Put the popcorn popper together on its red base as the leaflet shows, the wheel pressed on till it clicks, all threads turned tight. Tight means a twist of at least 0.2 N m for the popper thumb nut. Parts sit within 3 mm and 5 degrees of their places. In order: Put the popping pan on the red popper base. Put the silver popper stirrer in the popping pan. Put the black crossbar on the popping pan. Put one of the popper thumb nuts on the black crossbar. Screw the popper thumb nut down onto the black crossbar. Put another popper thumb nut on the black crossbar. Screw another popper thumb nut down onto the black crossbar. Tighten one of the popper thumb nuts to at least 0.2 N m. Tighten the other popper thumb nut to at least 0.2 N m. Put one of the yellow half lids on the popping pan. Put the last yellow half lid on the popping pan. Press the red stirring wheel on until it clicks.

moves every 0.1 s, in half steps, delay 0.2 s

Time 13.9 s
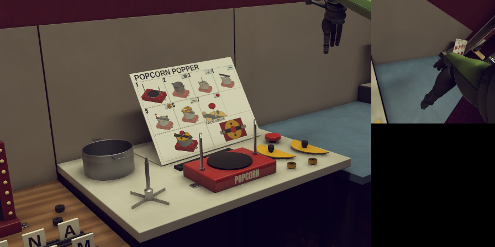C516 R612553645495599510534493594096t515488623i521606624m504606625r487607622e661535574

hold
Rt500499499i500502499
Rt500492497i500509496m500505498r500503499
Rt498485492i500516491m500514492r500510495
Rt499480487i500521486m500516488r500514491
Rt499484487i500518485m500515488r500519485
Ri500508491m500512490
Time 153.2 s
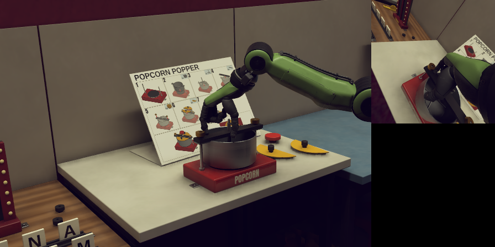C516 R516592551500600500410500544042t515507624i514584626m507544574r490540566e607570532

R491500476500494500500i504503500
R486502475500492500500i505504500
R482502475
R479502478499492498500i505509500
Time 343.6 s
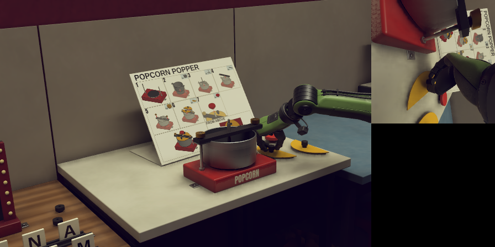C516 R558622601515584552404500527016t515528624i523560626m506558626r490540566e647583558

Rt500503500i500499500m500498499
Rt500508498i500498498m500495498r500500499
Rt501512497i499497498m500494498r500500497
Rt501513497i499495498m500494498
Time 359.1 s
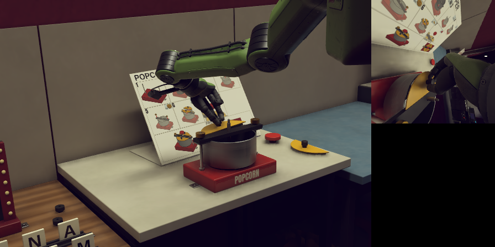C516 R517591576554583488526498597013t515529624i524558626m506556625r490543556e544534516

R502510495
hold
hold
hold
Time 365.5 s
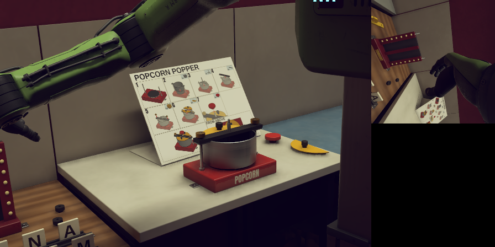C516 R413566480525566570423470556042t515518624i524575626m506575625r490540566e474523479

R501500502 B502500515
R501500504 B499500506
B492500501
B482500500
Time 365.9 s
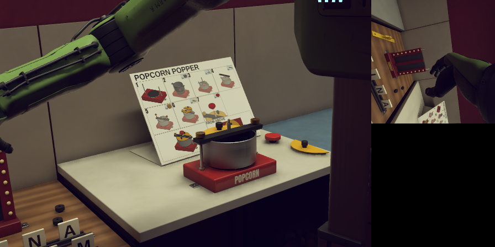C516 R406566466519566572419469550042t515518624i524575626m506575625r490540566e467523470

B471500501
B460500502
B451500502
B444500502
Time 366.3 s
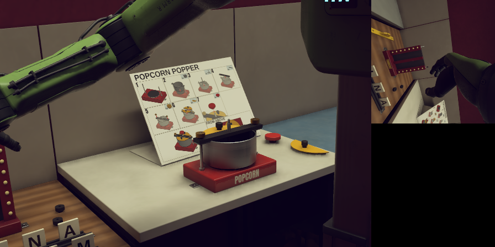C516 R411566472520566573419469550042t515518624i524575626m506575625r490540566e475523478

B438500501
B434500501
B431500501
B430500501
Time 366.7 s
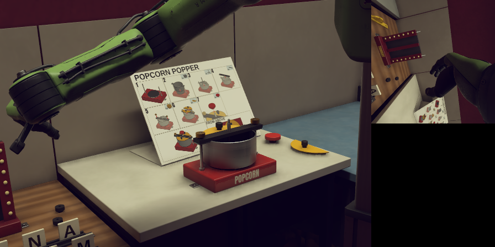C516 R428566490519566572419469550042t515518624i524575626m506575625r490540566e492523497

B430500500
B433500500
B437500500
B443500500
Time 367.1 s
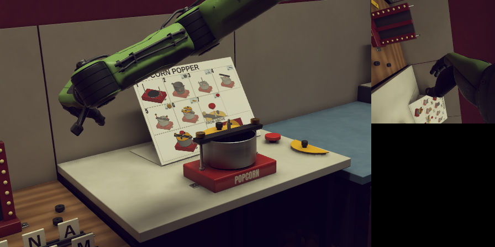C516 R448566511519566572419469550042t515518624i524575626m506575625r490540566e512523518

B451500500
B460500500
B470500500
B481500500
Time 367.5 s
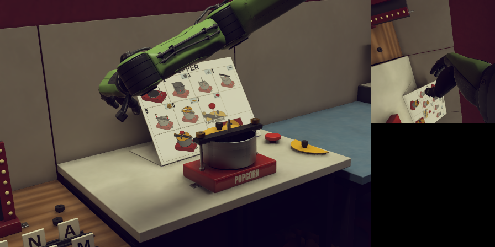C516 R464566528519566572419469550042t515518624i524575626m506575625r490540566e526523533

B491500500
B499500495
B502500485
B504500472
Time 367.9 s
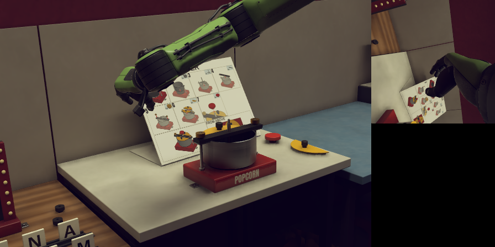C516 R468566533519566572419469549042t515518624i524575626m506575625r490540566e530523537

R503500503 B505500460
R504500505 B506500451
B506500442
R500500500 B507499435
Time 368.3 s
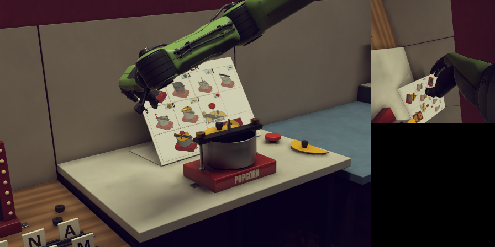C516 R472566542524566571422469555042t515518624i524575626m506575625r490540566e533523542

B509499429
B510499424
R501500502 B510499420
B510499418
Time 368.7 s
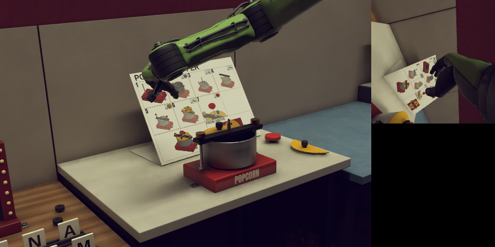C516 R488566571538566565435469570042t515518624i524575626m506575625r490540566e551523560

R503500501500500500500 B510499417
R502498499 B510499418
B509499421
B509499426
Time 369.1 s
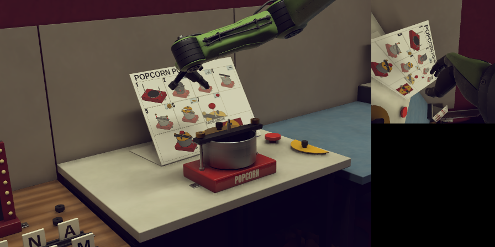C516 R510566595551566555451469582042t515518624i524575626m506575625r490540566e566523570

B508499432
B507499439
B506499448
R499498498 B505500458
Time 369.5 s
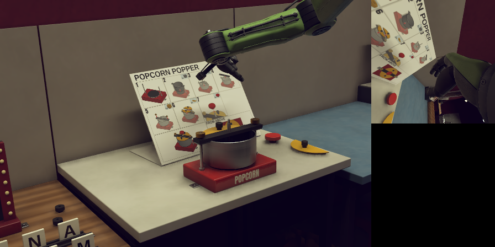C516 R537566615562566543470469590042t515518624i524575626m506575625r490540566e587523578

B504500468
B503500478
B502500489
R497500499
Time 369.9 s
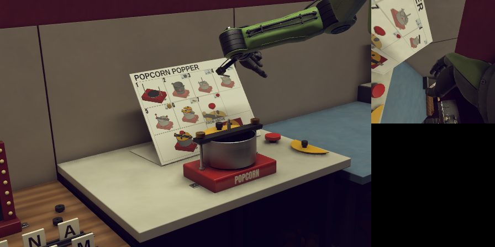C516 R557566624567566534483469594042t515518624i524575626m506575625r490540566e601523581

hold
R499498498
hold
hold
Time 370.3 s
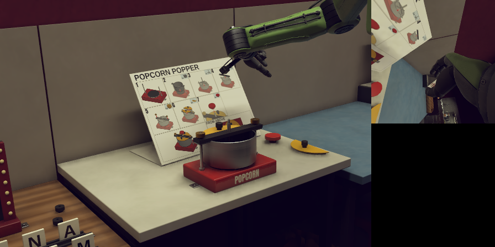C516 R558566625567566533484469594042t515518624i524575626m506575625r490540566e601523581

hold
R499498498502492499500
R500502496503484497500
R505520490499476498500
R513544482496472500500
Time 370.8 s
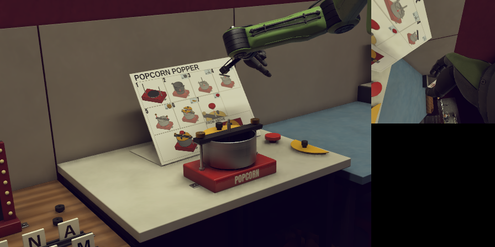C516 R558566625566566536480469593042t515518624i524575626m506575625r490540566e603521582

R522570473490472502500
R530584465484474502500
R537590461480480503500
R541588461479486506500
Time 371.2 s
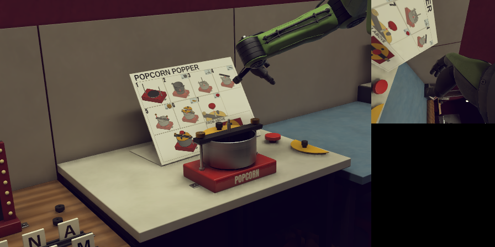C516 R560574622560566545464471589042t515518624i524575626m506575625r490540566e609519582

R545586460479492508500
R548584458478496508500
R549580460479502508500
R546574468483510506500
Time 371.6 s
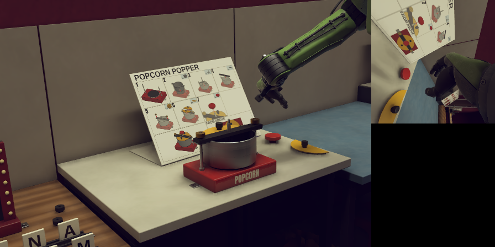C516 R570595613552576540455484588042t515518624i524575626m506575625r490540566e620522578

R532558477487514505500
R516542485493514503500
R504522492
R501508497
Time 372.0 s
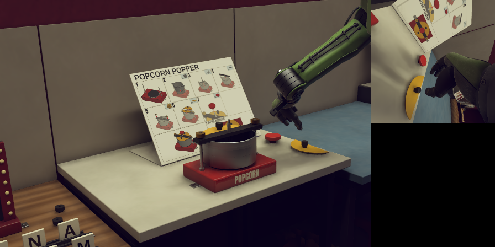C516 R578608607550581529460492591042t515518624i524575626m506575625r490540566e624527574

R500500500500500500500
hold
R502502499
R507512502498500501500
R515526507496498500500
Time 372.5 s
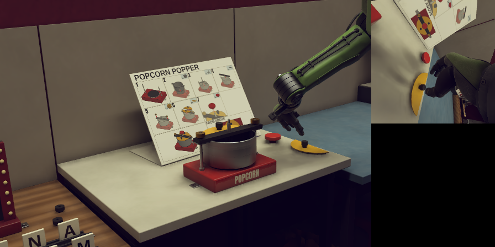C516 R578610606551582526464494593042t515518624i524575626m506575625r490540566e625530572

R522534509494496500500
R524536508494496500500
R522532509496502501500
R517526506498508501500
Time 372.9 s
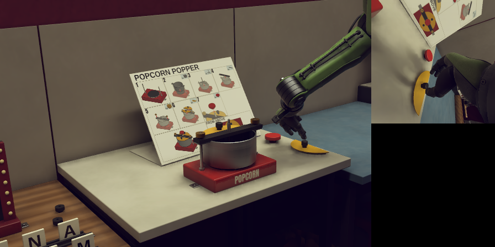C516 R581615607551583524463497593042t515518624i524575626m506575625r490540566e626530571

R512522504500510500500
R510518505500510500500
hold
R503504501
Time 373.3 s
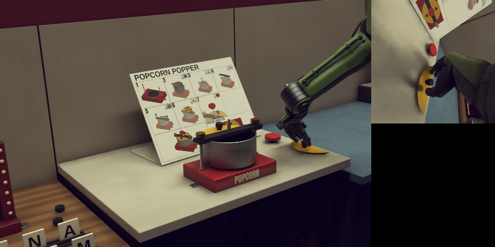C516 R585621609552583520466499594042t515518624i524575626m506575625r490540566e626533568

R500500500
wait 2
Rt500505500i500496500m500496500
Rt500506500i500495500m500495500
Ri500495500m500495500
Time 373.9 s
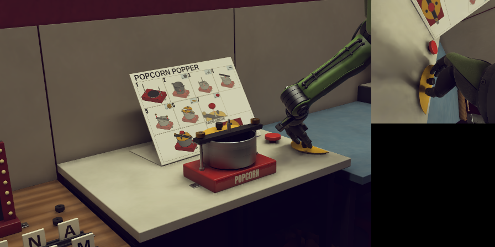C516 R586622609552583518469499595042t515518624i524575625m506575625r490540566e626534568

Rt500504500i500495500m500495500
Rt500504500i500495500m500495500
Ri500494500m500495500
Rt499504500i500494500m500495500
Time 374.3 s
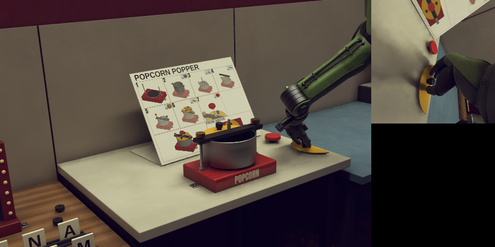C516 R586622609552583518469499595030t515524624i523569626m506569625r490540566e626534568

Rt499504500i500494500m500495500
Rt500504500i500494500m500495500
Rt500504500i500494500m500495500
Rt500499500i500499500m500495500
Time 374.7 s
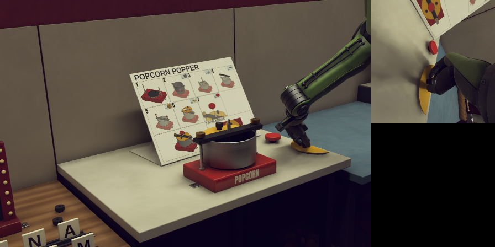C516 R586622609552583518469499595018t515529624i523562626m506562625r490540566e626534568

Rt500502499i500497499m500499499
Rt501507498i500496499m500499499r500500499
Rt501513497i499494498m500498498r500500497
Rt501514496i499494498m500496498
Rr500500497
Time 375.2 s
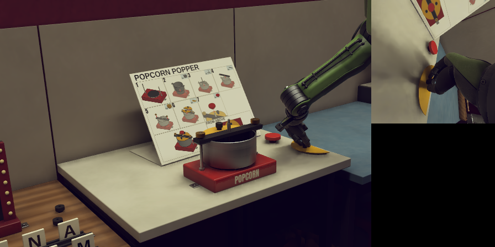C516 R586622609552583518469498595015t515529624i524559626m506559625r490540566e626534568

Rt501509498i499495498m500497499r500500497
hold
Rr500500497
hold
Rr500501497
R500496500500498500500
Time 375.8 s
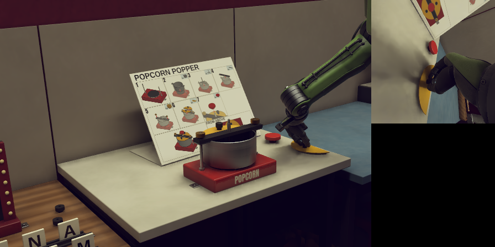C516 R586622609552583518469499595014t515530624i523559625m507559625r490540560e626534568

R500486500500492500500
R502476499500486500500r500501499
R503468497500482500500
R502460499502478499500
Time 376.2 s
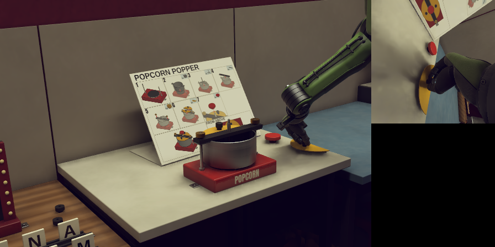C516 R586621609551583521465498594014t515530624i524559625m507559625r490541557e627533569

R501452502502476499500t502511497i499494498m499496498r500501499
R501452502503476501500t502512497i499493498
R501456502501478502500m499495498
R501466497500482500500
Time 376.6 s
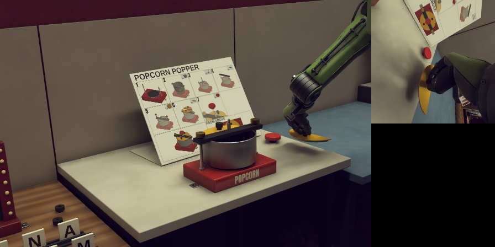C516 R586612610547583530450497587013t515531624i524559625m506559625r490543556e628521576

R499478492497486499500
R500488489497492499500
R502494493499496498500
hold
